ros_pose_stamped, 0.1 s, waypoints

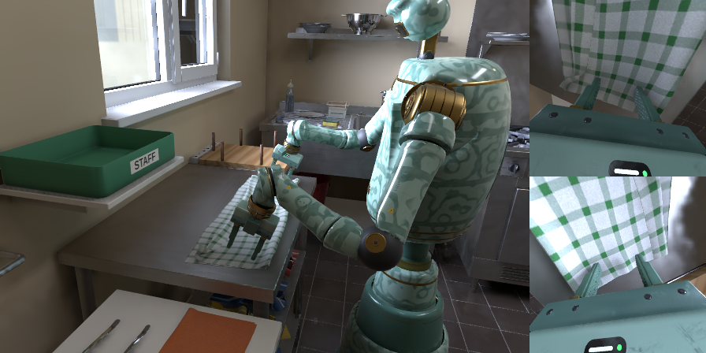R 488 -282 897, 35 1 -94, 94 0 35, 61. L 459 284 897, 34 -1 -94, -94 0 -34, 59. Base. Camera 204 1117 1413, 22 -91 -34, -97 -24 3
right_pose: {position: {x: 0.4879, y: -0.2823, z: 0.8974}, orientation: {x: 0.696, y: 0.695, z: 0.129, w: 0.122}}
right_gripper: {position: 0.0607}
left_pose: {position: {x: 0.4594, y: 0.2838, z: 0.8969}, orientation: {x: -0.695, y: 0.698, z: -0.126, w: 0.121}}
left_gripper: {position: 0.0594}
base: {forward: 0.0000, left: 0.0000, turn_left: 0.000}

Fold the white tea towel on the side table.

right_pose: {position: {x: 0.4567, y: -0.2814, z: 0.8950}, orientation: {x: 0.697, y: 0.697, z: 0.125, w: 0.117}}
right_gripper: {position: 0.0612}
left_pose: {position: {x: 0.4384, y: 0.2844, z: 0.8945}, orientation: {x: -0.695, y: 0.698, z: -0.125, w: 0.118}}
left_gripper: {position: 0.0600}
base: {forward: 0.0000, left: -0.0003, turn_left: 0.000}
